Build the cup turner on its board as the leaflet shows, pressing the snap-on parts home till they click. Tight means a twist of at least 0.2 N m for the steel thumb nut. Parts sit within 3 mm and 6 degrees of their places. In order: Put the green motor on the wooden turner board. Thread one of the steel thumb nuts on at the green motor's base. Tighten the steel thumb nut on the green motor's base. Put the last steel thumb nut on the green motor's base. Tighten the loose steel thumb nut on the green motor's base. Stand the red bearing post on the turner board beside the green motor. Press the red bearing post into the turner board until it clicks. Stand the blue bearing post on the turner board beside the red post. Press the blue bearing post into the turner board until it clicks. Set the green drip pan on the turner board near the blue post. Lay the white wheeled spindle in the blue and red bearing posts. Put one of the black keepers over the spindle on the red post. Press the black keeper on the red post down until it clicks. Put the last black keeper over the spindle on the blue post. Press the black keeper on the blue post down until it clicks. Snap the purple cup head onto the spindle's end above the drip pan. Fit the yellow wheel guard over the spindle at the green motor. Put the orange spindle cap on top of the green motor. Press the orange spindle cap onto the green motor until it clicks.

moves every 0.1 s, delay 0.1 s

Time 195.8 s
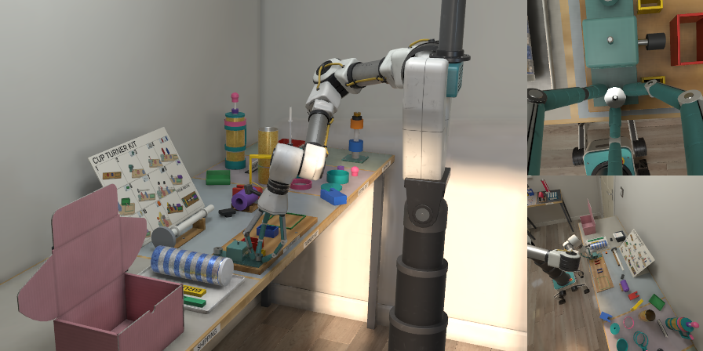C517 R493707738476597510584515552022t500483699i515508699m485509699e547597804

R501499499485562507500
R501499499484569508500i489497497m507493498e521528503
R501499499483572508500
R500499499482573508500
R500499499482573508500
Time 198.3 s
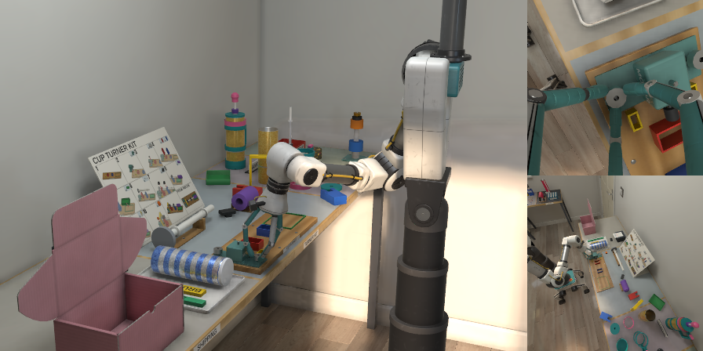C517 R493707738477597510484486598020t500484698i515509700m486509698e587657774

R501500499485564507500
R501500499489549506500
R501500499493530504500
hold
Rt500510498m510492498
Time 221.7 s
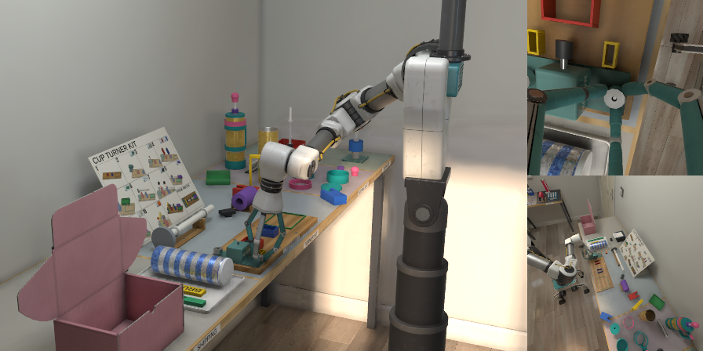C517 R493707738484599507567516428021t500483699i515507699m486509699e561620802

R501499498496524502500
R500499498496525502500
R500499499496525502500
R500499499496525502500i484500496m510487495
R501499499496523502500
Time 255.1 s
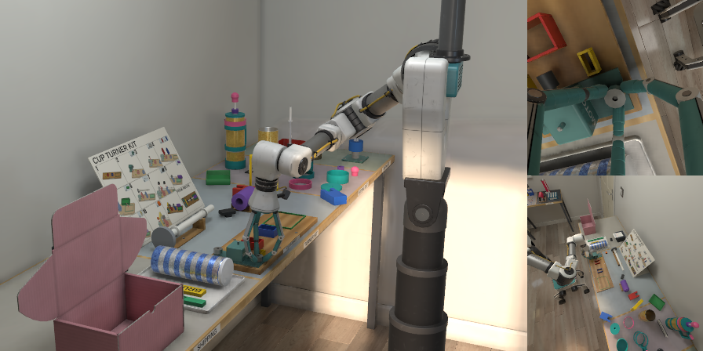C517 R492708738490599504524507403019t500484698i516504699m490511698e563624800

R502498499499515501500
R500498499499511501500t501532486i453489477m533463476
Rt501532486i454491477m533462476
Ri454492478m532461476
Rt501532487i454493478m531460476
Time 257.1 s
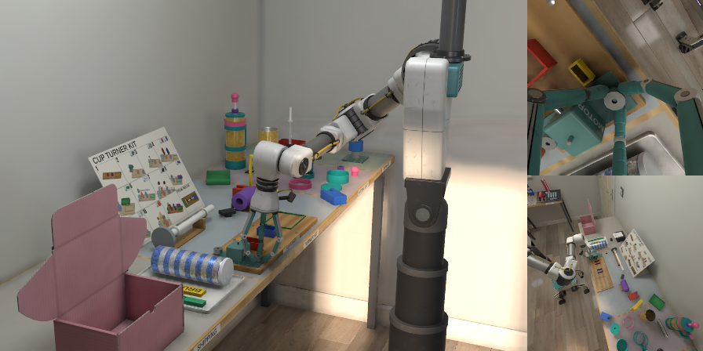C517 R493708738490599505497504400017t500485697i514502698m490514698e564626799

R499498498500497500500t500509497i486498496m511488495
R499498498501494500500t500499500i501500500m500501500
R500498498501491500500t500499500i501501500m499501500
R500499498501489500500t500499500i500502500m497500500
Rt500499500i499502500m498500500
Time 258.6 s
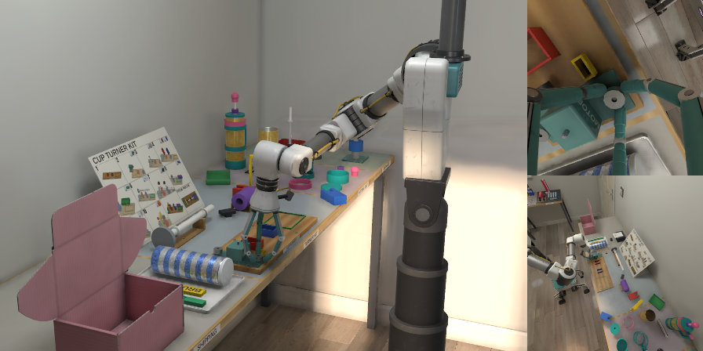C517 R493708738490599504510505401024t500482697i517504698m488515699e563625800

R500484499i498500499
R501475498t500501500
R501465499i497499500
R501460499t500500501i502502501m497499500
R501459499t500498501i503504501m495498500
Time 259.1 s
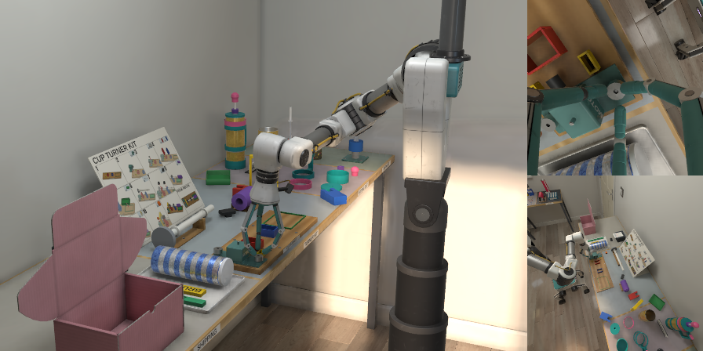C517 R493701738490599504510505401022t500483697i515505698m488515699e563622801

R501467498t500497502i504505502m495497501
R501480499t500497501i502504501
R501490499m498498501
Rt500499500m499499500
hold
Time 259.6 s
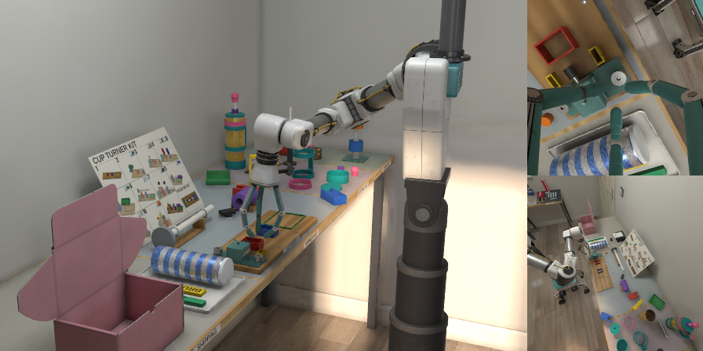C517 R493689738490599504510505401030t500479699i519510699m482512700e561618803

hold
B500499500
B501495500
R500499499 B503487500
B505477500
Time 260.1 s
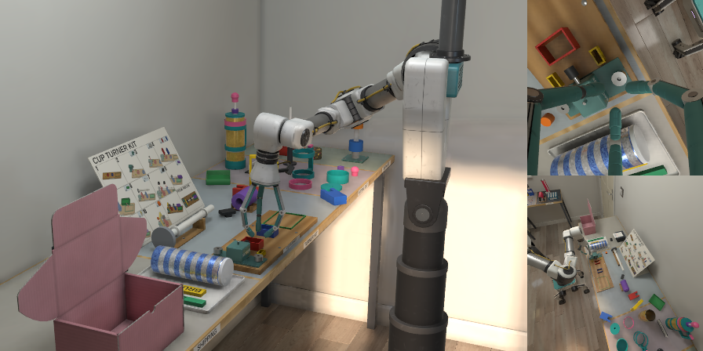C517 R493689739490599504510505401030t500479699i519510699m481511700e561618804

R501500503500500500500 B508468500
B510459500
B511452500
B512446500
B514442499
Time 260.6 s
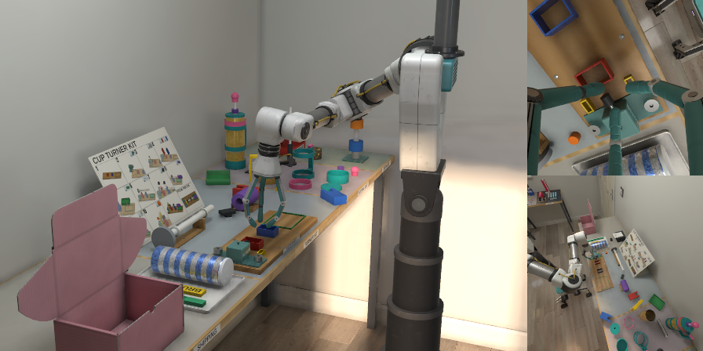C517 R495689760490599505510506401030t500479699i519510699m481511700e563618823

B515438499
B515435500
B516434500
B516434500
B516434499
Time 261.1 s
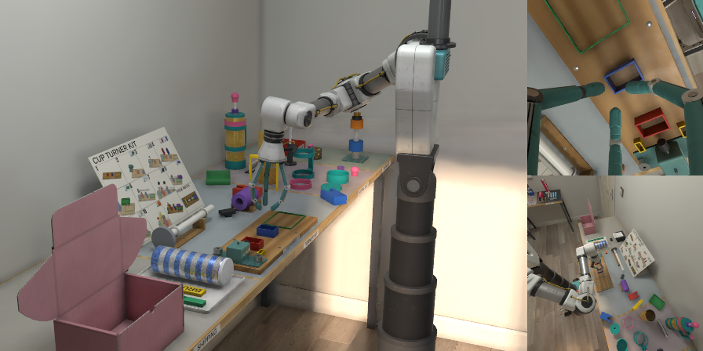C517 R498689796490599504510505401030t500479699i519510699m481511700e566618858

Rt500499500 B515436499
B514440500
B513446500
R500498496 B511452500
B510460500
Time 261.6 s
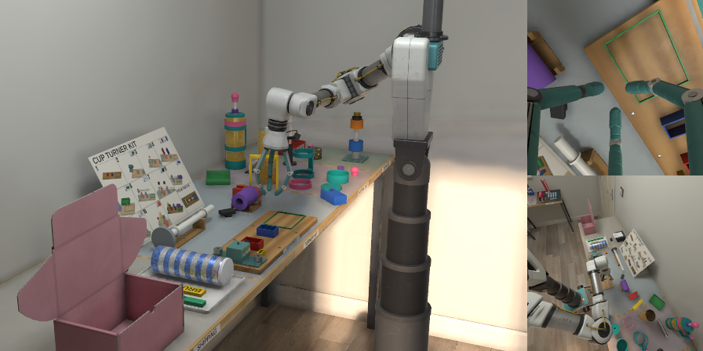C517 R501689830490599504510505401031t500478699i519510699m481511700e569618891

B508467500
B506476499
B503485500
B501494500
hold
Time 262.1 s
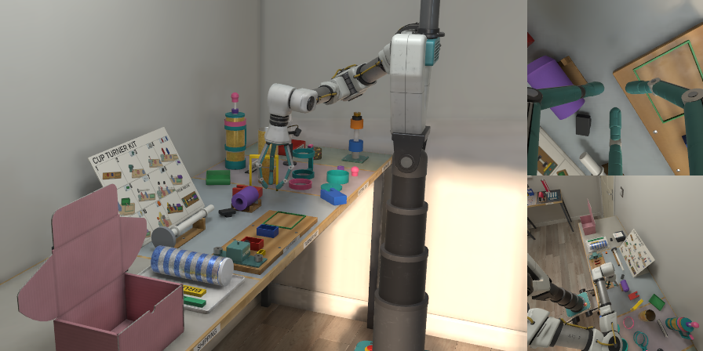C517 R502689844490599504510505401031t500478699i519510699m481511700e569618907

hold
hold
hold
hold
R500495502499501499500t500494500i506504500m494503500 B500500500
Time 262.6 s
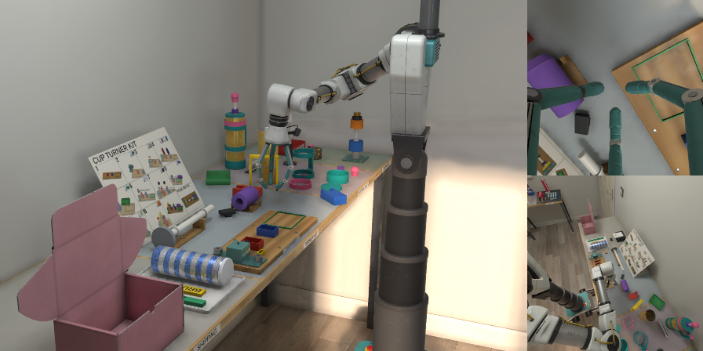C517 R502689843490599505510506401031t500478699i519510699m481511700e570618908

R498491503499502498500t500488500i510506500m490506500
R491482510498504496500t500484500i514509500m486508500
R485476520497507493500t500487500i512507500m488507500
R476473534496510490500
R469475545496512488500
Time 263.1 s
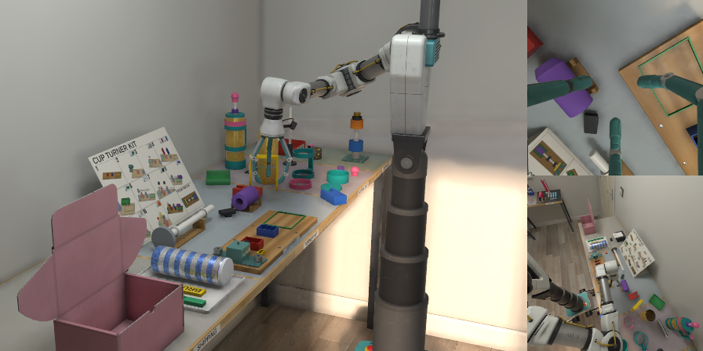C517 R499684848496600502505503400065t500461699i534519699m466520700e569615909

R463481554495513487500
R460488558495513486500
R459497560496514485500
R460505561497514485500
R463515557498513486500
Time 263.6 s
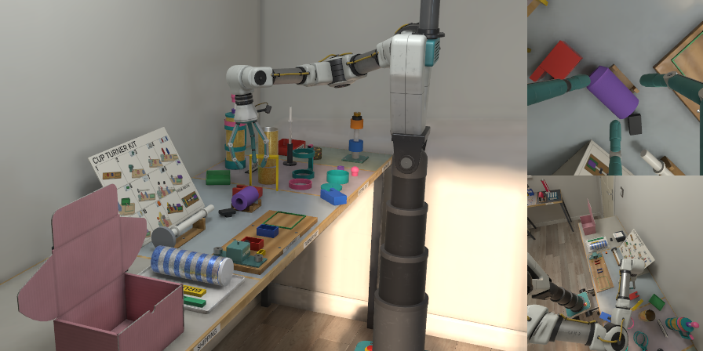C517 R485679870515599495486497401069t500459699i535520699m465521700e561608908

R467523553498512487500
R475531544499511488500
R482537535500510489500
R491538523501508492500
R498533513502505495500
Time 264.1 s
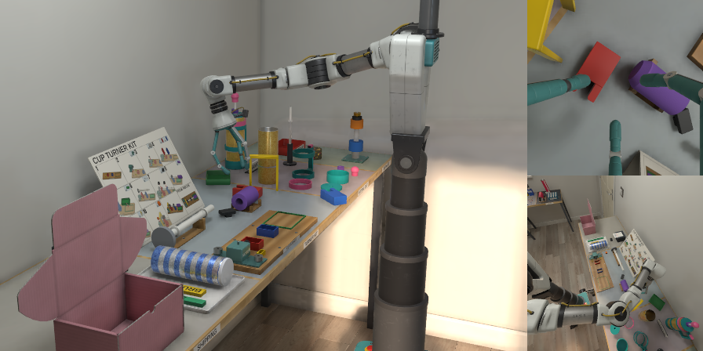C517 R474690888532594487470497405069t500459699i535520699m465521700e543606892

R502522506
R503512502
R502504500501500500500
hold
hold
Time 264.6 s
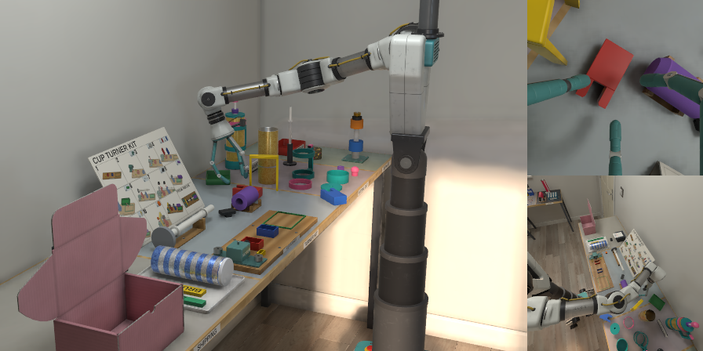C517 R473698891535593487467500406069t500459699i535520699m465521700e537608883

R502498498
hold
hold
hold
Rt500480500i485491500m515491500
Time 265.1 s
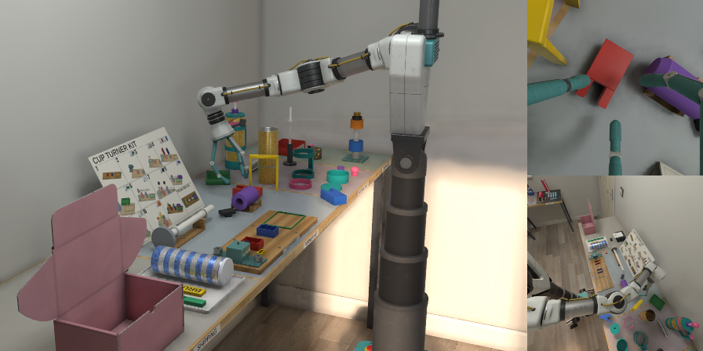C517 R473698891535593488467500406069t500459699i535520699m465521700e537608883

hold
Ri485492500m515491500
Ri491495500m509494500
hold
Rm503498500
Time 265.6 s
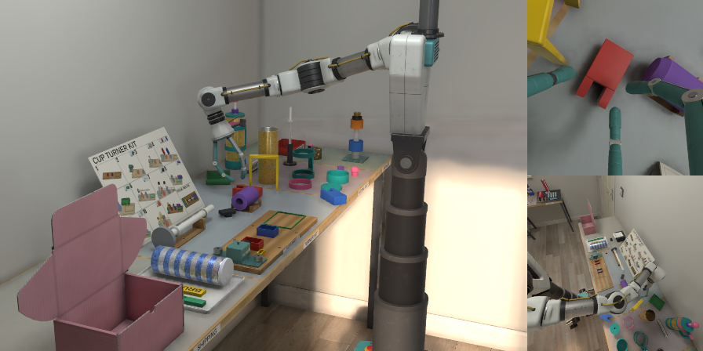C517 R473698891535593488467500406054t500439699i517510700m483510700e537608883

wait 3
R502501497
R502506496
R504515494500501500500
R506522493
R507526493
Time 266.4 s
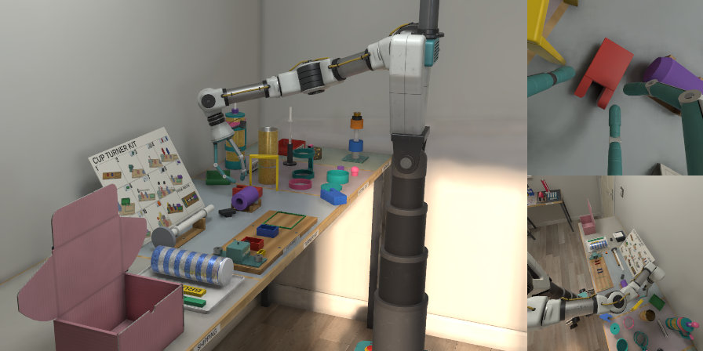C517 R474700890535593488467500406052t500439699i516509700m484509700e537609882

R507526495
R506521496
R505515497
R504508497
hold
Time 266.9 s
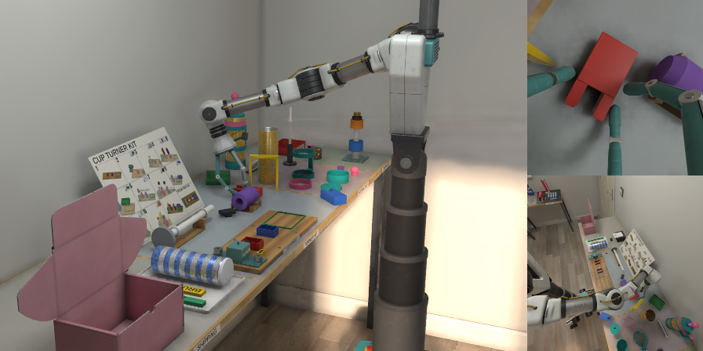C517 R475710889535593487466500406052t500439699i516509700m484509700e536613878

hold
hold
Rt500514500i498499500m502499500
Rt500516500
Rt500515500i498499500m502499500
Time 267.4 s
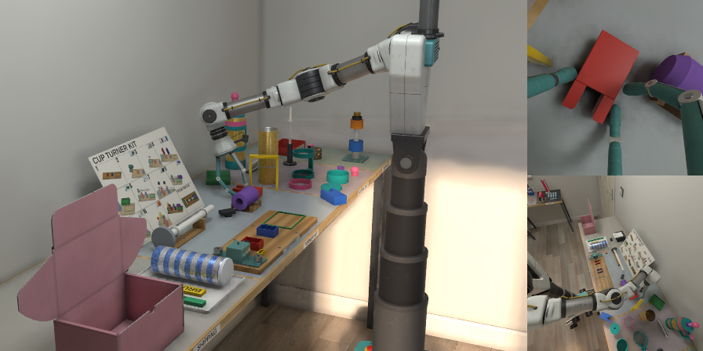C517 R476711889535593487466500406046t500446699i515509700m485508700e536614877

Rt500514500i498498500m502498500
Rt500516500i498496500m503495499
Rt500517499i497493499m504492498
Rt500518498i496490498m505487497
Ri494486496m505483495
Rt500518498i494483495m506482495
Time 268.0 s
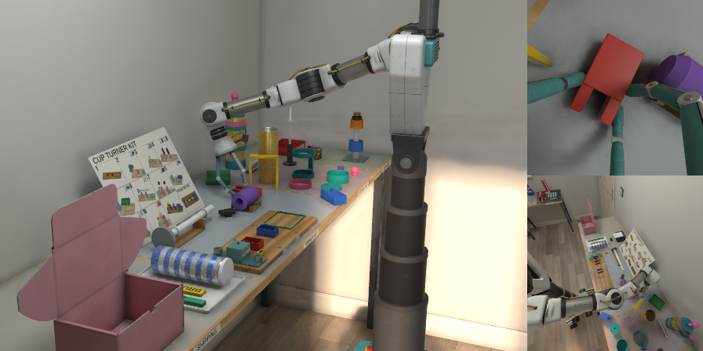C517 R476711889535593487466500406042t500454700i514511701m486512700e536614877

hold
hold
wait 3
R503498498
R504498497
hold
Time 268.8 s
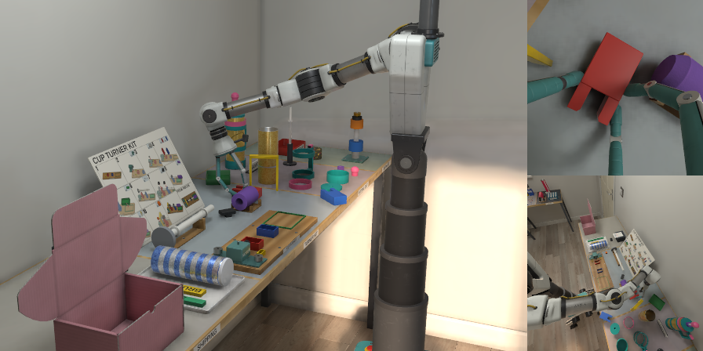C517 R476711889535593487466500406041t500452700i514509700m486509700e536614877

hold
R502498498
hold
hold
R502494498
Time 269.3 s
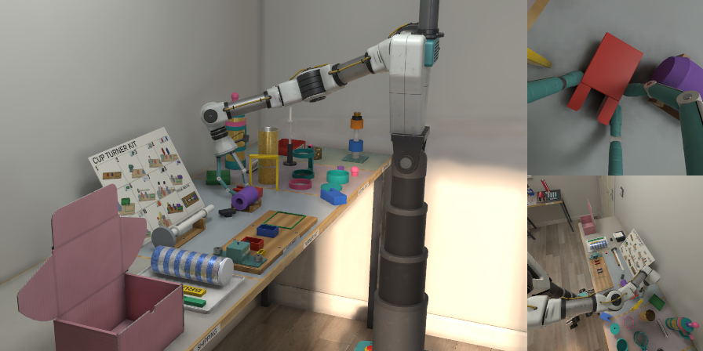C517 R476711889535593487466500406041t500452700i514509700m486509700e537614879

R502489498
R502483498e503492511
R502480499
R501483499
hold
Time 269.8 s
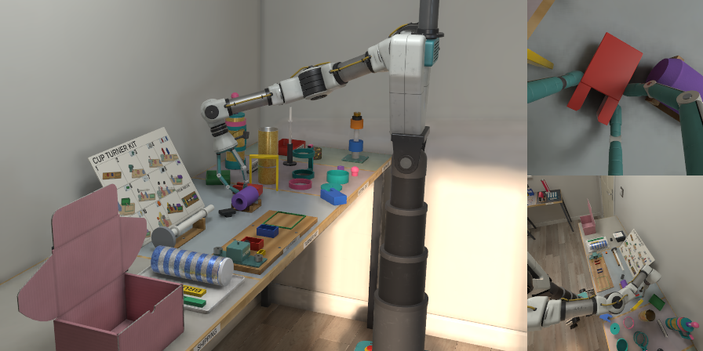C517 R476707888535593487466500406041t500451700i514508700m486509700e539613882

hold
R502497498
R502497498
hold
hold
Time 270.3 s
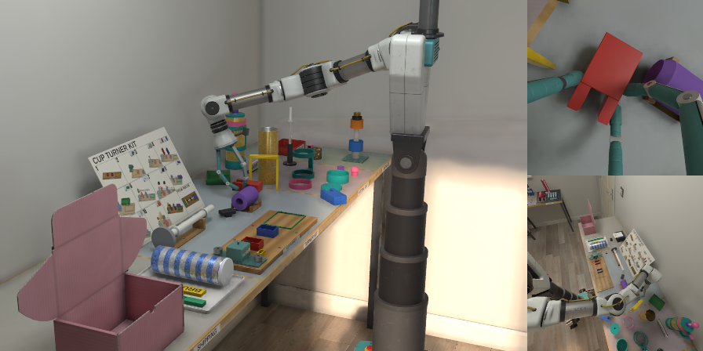C517 R476705889535593487466500406041t500451700i514508700m486509700e539612884

R502494498499499501500
R502489496497498502500
R503478492494495505500
R505467486491492508500
R507456476487489511500
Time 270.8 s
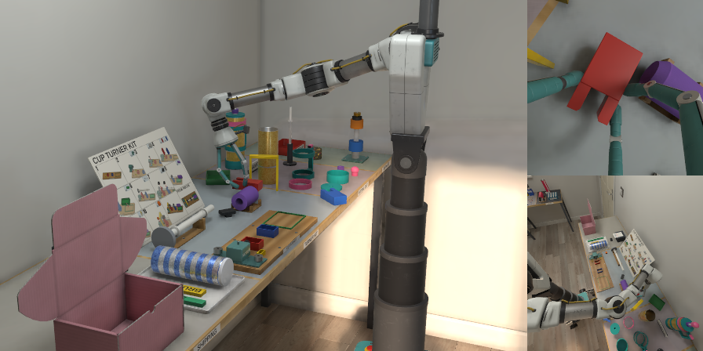C517 R476702888533593485468497405041t500451700i514508700m486509700e542611887

R509449466484486514500
R510449456483485516500
R511452448483484517500e535498530
R512458442483484518500e533500525
R512463438483484518500e529503519
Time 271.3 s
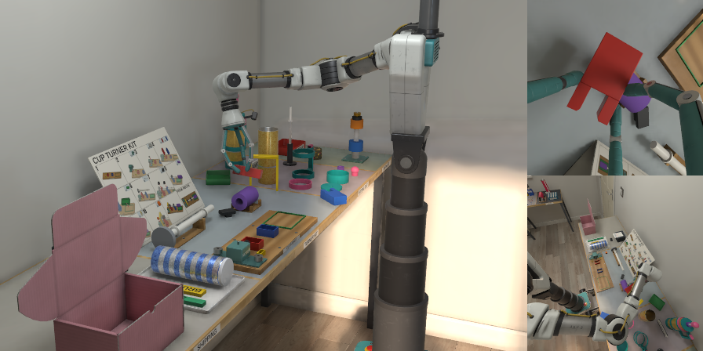C517 R478684873519594471489473404041t500451700i514508700m486509700e556610903

R512468435484484519500e528506515
R513473433484484520500
R513476432485484521500
R513480431486485522500
R513483430487485522500
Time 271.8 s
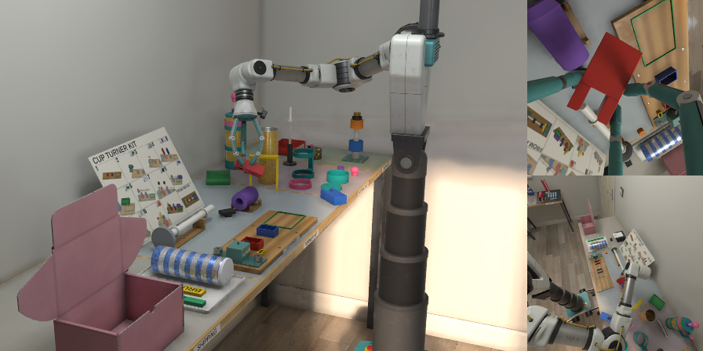C517 R482672847502589454520454414041t500451700i514508700m486509700e567612910

R513486430487486523500
R513489430488486523500
R513492429488487524500
R513495428489487525500
R513499428490488526500
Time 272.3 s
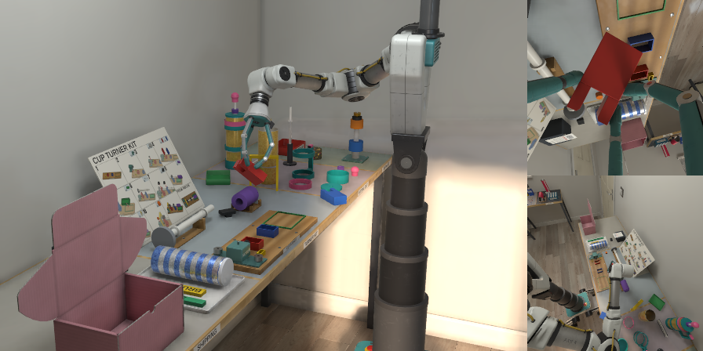C517 R486666818487577438552452429041t500451700i514508700m486509700e574621908

R513504428491488526500
R513508428491489526500
R513515430491490527500
R512521432492491527500
R512531439492492528500
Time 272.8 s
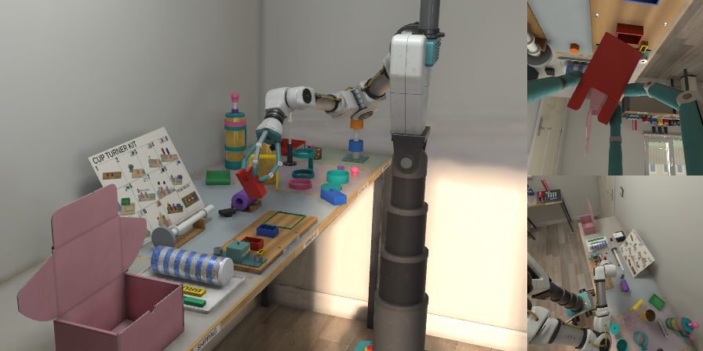C517 R490667788473561425577467446041t500451700i514508700m486509700e579635900

R510540446493493527500
R508545459494495524500
R506545471496496520500
R504538483498498514500
R503529491499499508500
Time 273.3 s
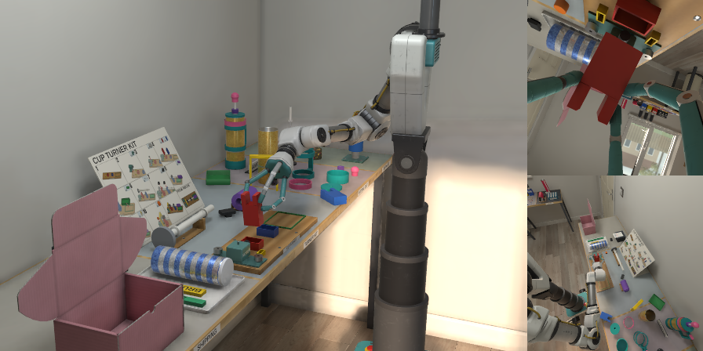C517 R493681767463542417590492456041t500451700i514508700m486509700e588649889

R502517496
R501509498
hold
hold
R501499499
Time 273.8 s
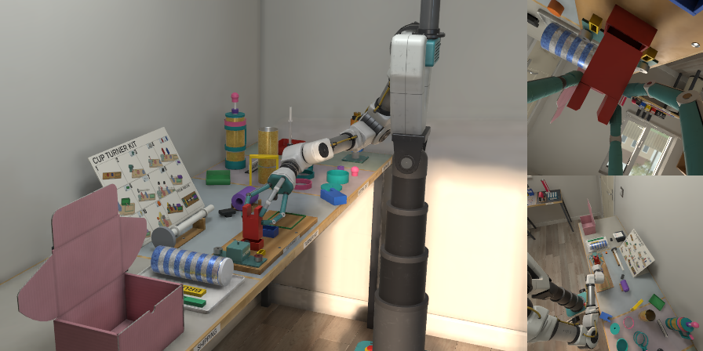C517 R494689765461538416590498457041t500451700i514508700m486509700e590651887

hold
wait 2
R499500499500499501500
hold
hold
R500499499500500500500
